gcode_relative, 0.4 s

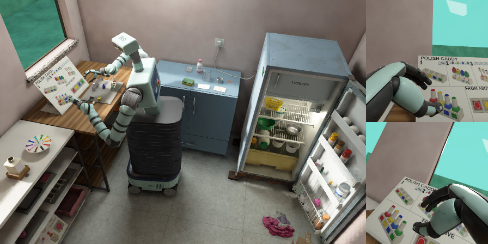R 514 -189 952, 58 49 -64, 76 -6 65, 30, tips 12 18 104, 20 61 105, 6 61 105. L 545 27 929, 39 -80 -45, -86 -13 -50, 37, tips 13 -14 104, 18 -64 106, 4 -64 105. Base. Camera -283 1532 2125, 2 -74 -67, -100 -6 3

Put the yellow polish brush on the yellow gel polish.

T1 G91 G1 X29.3 Y22.9 Z-30.2 A-12.1 B-0.4 C-21.7 S30.6
T2 G91 G1 X0.3 Y0.2 Z-0.2 A0.0 B0.0 C0.0 S37.6
